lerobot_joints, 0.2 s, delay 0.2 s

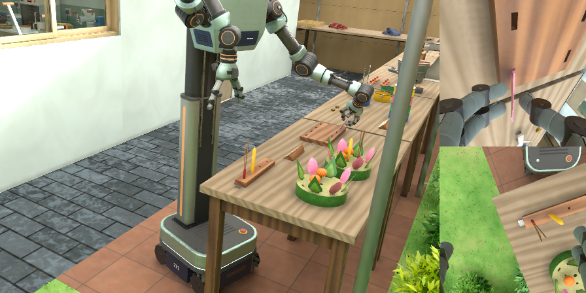R joints -32 147 125 -59 33 126, 401 -326 323, 0 0 -100, 0 100 0, 126, tips 0 -75 146, 12 74 147, -12 74 147. L joints 21 32 51 0 -100 -10, 359 604 78, -50 34 -79, -86 -24 44, 13, tips 0 15 146, 12 -14 147, -12 -14 147. Torso joints 832. Base. Camera 1509 -1395 763, -67 64 -37, 67 74 6
{"right_j1.pos": -31.7, "right_j2.pos": 146.7, "right_j3.pos": 125.4, "right_j4.pos": -59.5, "right_j5.pos": 32.7, "right_j6.pos": 125.9, "right_grip.pos": 100, "right_thumb_x.pos": 0.0, "right_thumb_y.pos": -74.9, "right_thumb_z.pos": 145.6, "right_index_x.pos": 11.5, "right_index_y.pos": 73.6, "right_index_z.pos": 146.7, "right_middle_x.pos": -11.5, "right_middle_y.pos": 73.6, "right_middle_z.pos": 146.7, "left_j1.pos": 21.3, "left_j2.pos": 31.8, "left_j3.pos": 50.7, "left_j4.pos": 0.2, "left_j5.pos": -99.8, "left_j6.pos": -10.3, "left_grip.pos": 10, "left_thumb_x.pos": 0.0, "left_thumb_y.pos": 15.5, "left_thumb_z.pos": 145.6, "left_index_x.pos": 11.5, "left_index_y.pos": -14.2, "left_index_z.pos": 147.1, "left_middle_x.pos": -11.5, "left_middle_y.pos": -14.4, "left_middle_z.pos": 146.8, "t1.pos": 832.0, "forward.pos": 0.0, "left.pos": 0.0, "turn_left.pos": 0.0}

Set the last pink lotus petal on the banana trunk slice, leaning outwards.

{"right_j1.pos": -31.8, "right_j2.pos": 146.7, "right_j3.pos": 125.4, "right_j4.pos": -59.4, "right_j5.pos": 32.7, "right_j6.pos": 125.8, "right_grip.pos": 100, "right_thumb_x.pos": 0.0, "right_thumb_y.pos": -74.9, "right_thumb_z.pos": 145.6, "right_index_x.pos": 11.5, "right_index_y.pos": 73.6, "right_index_z.pos": 146.8, "right_middle_x.pos": -11.5, "right_middle_y.pos": 73.6, "right_middle_z.pos": 146.8, "left_j1.pos": 20.9, "left_j2.pos": 31.9, "left_j3.pos": 46.9, "left_j4.pos": 0.5, "left_j5.pos": -95.6, "left_j6.pos": -10.2, "left_grip.pos": 0, "left_thumb_x.pos": 0.0, "left_thumb_y.pos": 7.5, "left_thumb_z.pos": 145.6, "left_index_x.pos": 11.5, "left_index_y.pos": -5.4, "left_index_z.pos": 146.7, "left_middle_x.pos": -11.5, "left_middle_y.pos": -5.0, "left_middle_z.pos": 147.0, "t1.pos": 832.0, "forward.pos": -0.1, "left.pos": 0.1, "turn_left.pos": 0.0}
